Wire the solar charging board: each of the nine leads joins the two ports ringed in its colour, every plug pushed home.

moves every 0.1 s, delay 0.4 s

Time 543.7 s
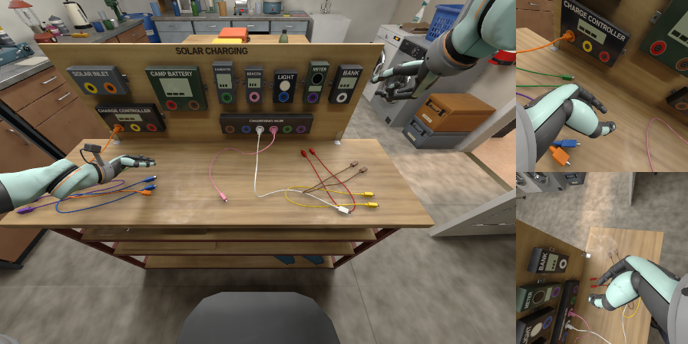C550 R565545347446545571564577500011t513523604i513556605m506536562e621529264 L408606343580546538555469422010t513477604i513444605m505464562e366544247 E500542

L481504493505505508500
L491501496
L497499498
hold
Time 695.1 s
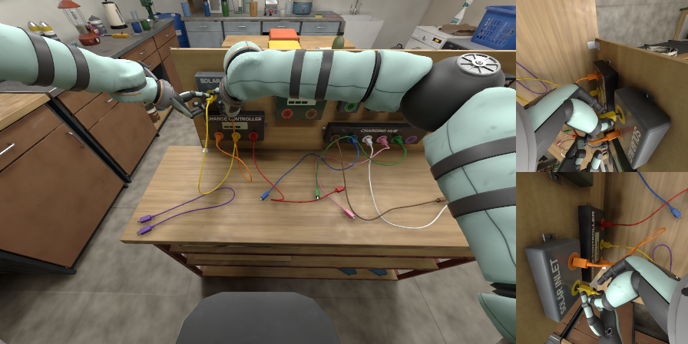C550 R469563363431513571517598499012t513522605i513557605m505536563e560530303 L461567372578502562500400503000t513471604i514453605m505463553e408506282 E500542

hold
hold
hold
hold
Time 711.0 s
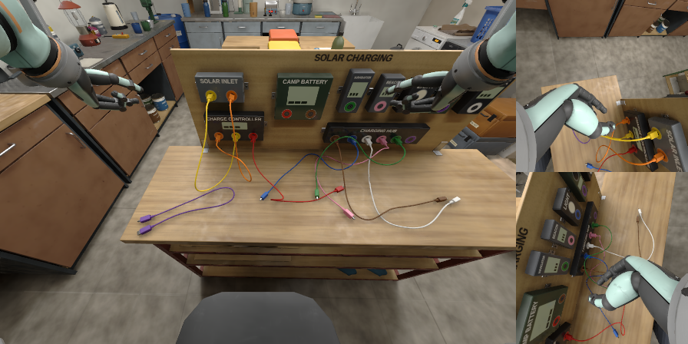C550 R569546336446545571564577499010t513523604i513556605m505536563e625526253 L433546337555545570564423499010t513476604i513444605m505464562e375544267 E500542

R480516490519490498500e508511484 L501498498
R478518490519489500500e507511485
R476520491518488503500e506511487
R474521491517487505500
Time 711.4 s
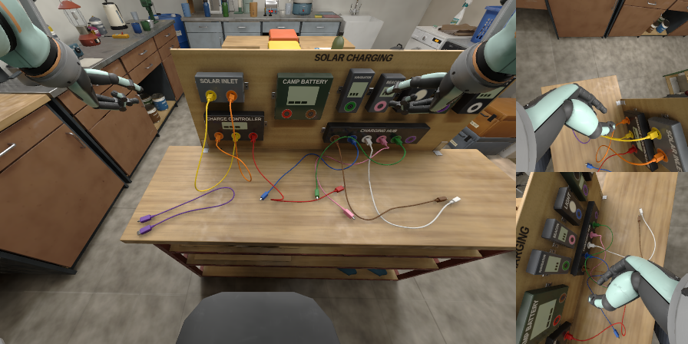C550 R567547335446543572565576503012t513522604i513557605m505536563e626534256 L432546337555545570564423499010t513476604i513444605m505464562e375544266 E500542

R474522490516486506500
R471523490513484507500e503552503
R471523490512484508500e497597506
R475523491512485509500e490591498
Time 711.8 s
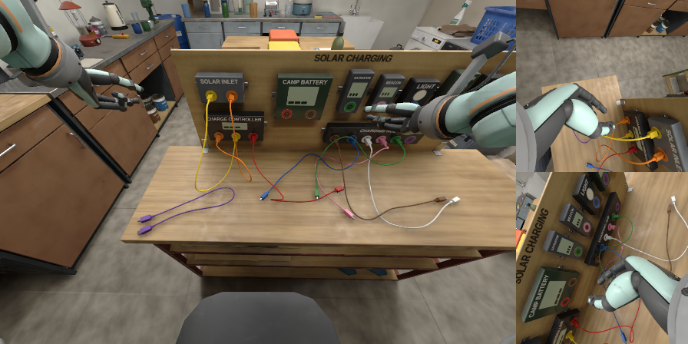C550 R557555332434522572561571534013t512521604i513558605m505537563e629539250 L433546337555545570564423499010t513476604i513444605m505464562e375544267 E500542

R475523492511484508500e494542493
R472523490511483506500e498508498
R471523490511482503500e499499506
R472522492511481500500e497498512
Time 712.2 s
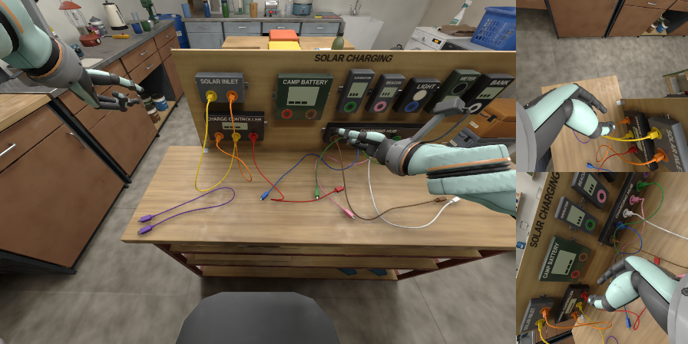C550 R543566327417498555540566563013t512521604i513558605m505537563e629570249 L433546337555545570564423499010t513476604i513444605m505464562e375543267 E500542

R475521494511481497500e495497516
R477519494512482495500e494496519
R478517494512482494500e494496521
R479515494512483492500
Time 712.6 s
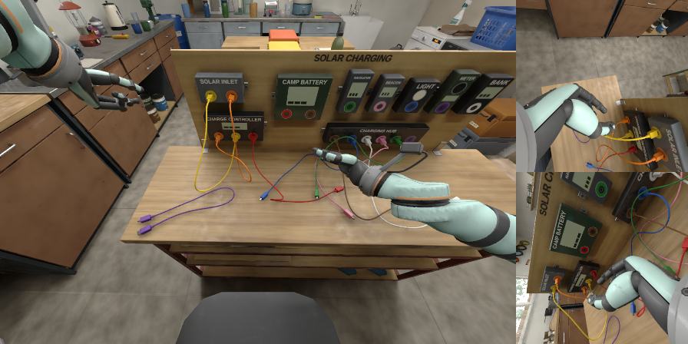C550 R530575322406484530516556581013t512521604i513558605m505537563e628573251 L433546337555545570564423499010t513476604i513444605m505464562e375544267 E500542

R481514494512484490500
R482512494512484489500
R482511495512485488500
R482510495512486488500
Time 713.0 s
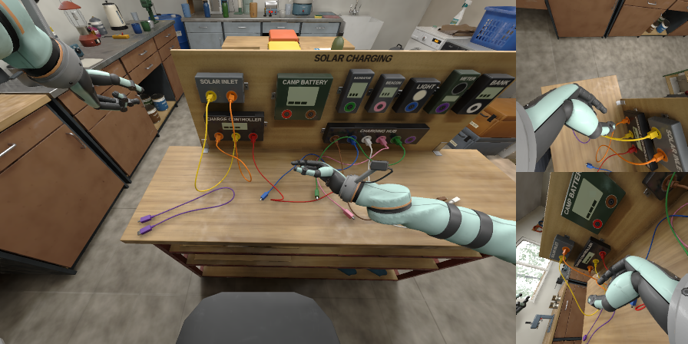C550 R520584319401487500495540592013t512521604i513558605m505537563e625573259 L433546337555545570564423499010t513476604i513444605m505464562e375544267 E500542

R483509495512486488500
R483509495512486487500
R484508495512487487500
R484508495513488487500e484481523
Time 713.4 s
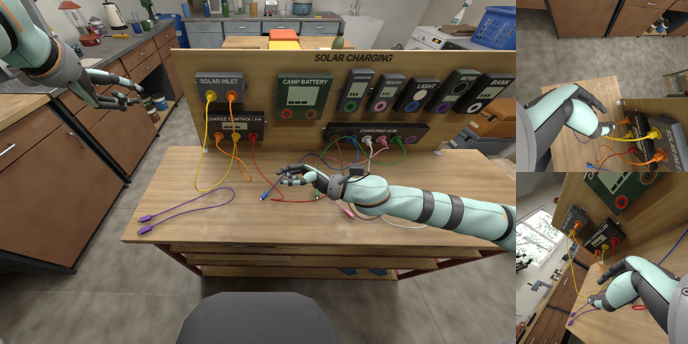C550 R512590316402503479481526595013t512521604i513558605m505537563e622569266 L433546337555545570564423499010t513476604i513444605m505464562e375544267 E500542

R485507495513488487500e482479523
R486506495514489486500e480473523
R486505495514489486500e477467523
R487504495514490487500e473460522
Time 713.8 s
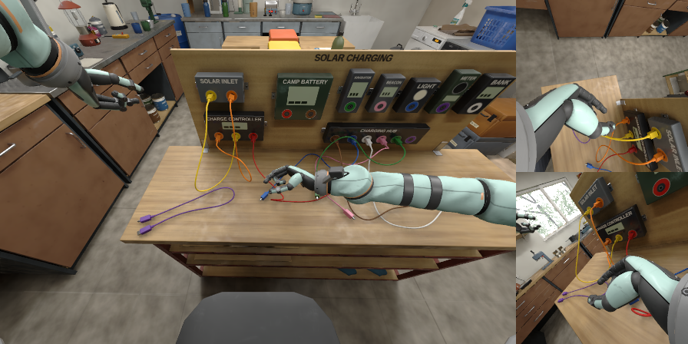C550 R505595313411526462465514593013t512521604i513558605m505537563e616561277 L433546337555545570564423499010t513476604i513444605m505464562e375544267 E500542

R491503496511493490500
R497500498505497495500
hold
hold
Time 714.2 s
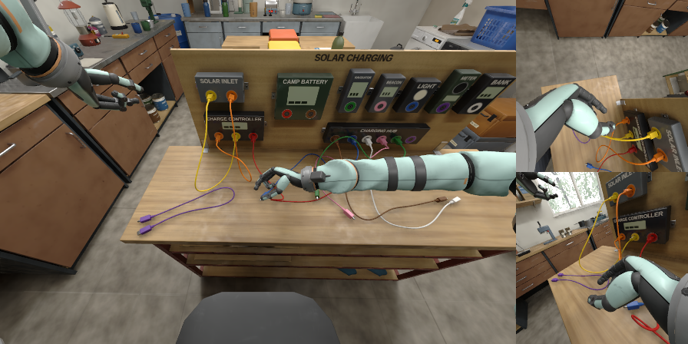C550 R499600311426551456451504587013t512521604i513558605m505537563e607550287 L433546337555545570564423499010t513476604i513444605m505464562e375543267 E500542

hold
hold
hold
L501499499
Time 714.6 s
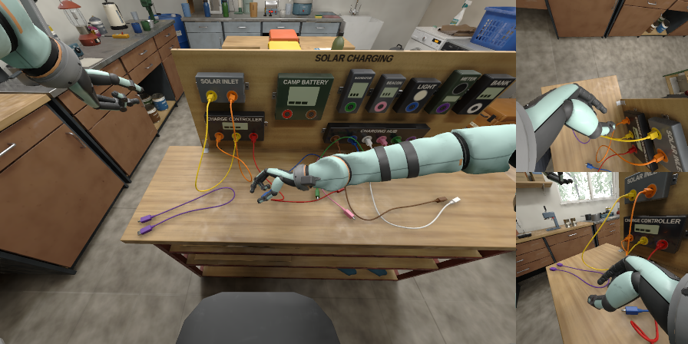C550 R497601311434561457445500584013t512521604i513558605m505537563e601541291 L433546337555545570564423499010t513476604i513444605m505464562e375544267 E500542

hold
hold
hold
B500504500
